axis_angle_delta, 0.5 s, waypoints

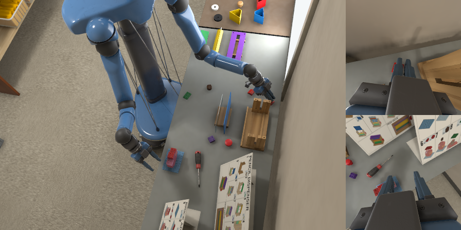R 629 -355 227, 64 22 -73, 33 -94 1, 50. L 654 413 65, 67 22 -71, 30 -95 -1, 9. Base. Camera 1211 -407 1779, -43 16 -89, 57 81 -13

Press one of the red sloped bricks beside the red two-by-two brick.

right position: 0.0 0.0 0.0
left position: -0.2 0.3 -2.9; rotation: -0.86 -0.51 0.00 0.7; gripper: 0.9
base: 0.0 0.0 0.0
